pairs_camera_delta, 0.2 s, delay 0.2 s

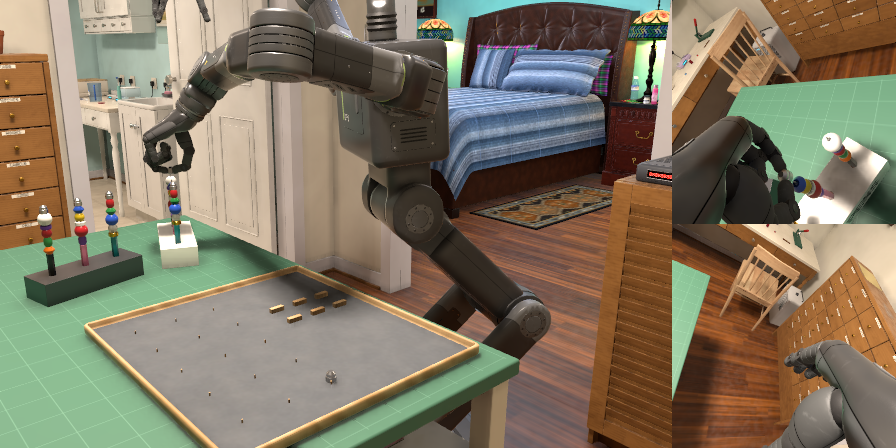R -383 -516 1599, 1 96 27, -97 8 -24, 96, tips 15 -12 123, 21 106 124, 4 106 125, -13 107 122, -28 104 102. L -333 -96 1282, 2 96 27, 100 1 -9, 2, tips 18 -34 106, 18 -58 107, 7 -45 63, -10 -43 56, -22 -42 51. Base. Camera 423, -1 -96 -28

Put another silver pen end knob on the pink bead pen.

R: position x=+0 y=+0 z=+0 rotation rx=+0.1 ry=+0.0 rz=+0.1 | L: position x=+1 y=+3 z=-1 grip=-2 thumb thumb_x=+0 thumb_y=-4 thumb_z=-2 index index_x=+1 index_y=+5 index_z=-3 middle middle_x=+0 middle_y=+1 middle_z=+0 ring ring_x=+0 ring_y=+0 ring_z=+0 little little_x=+1 little_y=+0 little_z=+0 | base forward=+0 left=+0 turn_left=+0.0
